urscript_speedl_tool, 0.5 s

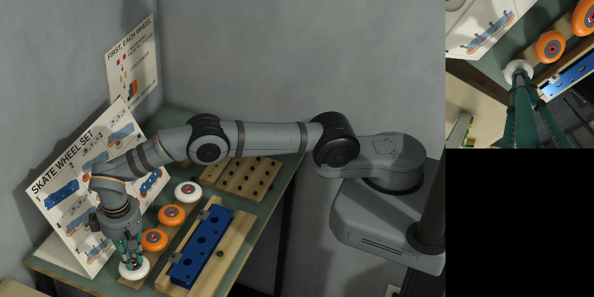R -215 1237 984, 9 99 4, 37 -7 93, 20. Base. Camera 1304, 1 66 75, 100 -1 0

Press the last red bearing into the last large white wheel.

speedl(in_tool([0.002, -0.002, 0.008, 0.00, 0.00, 0.00]), a=5)
rq_move(255)
set_base([0.000, 0.000, 0.000])
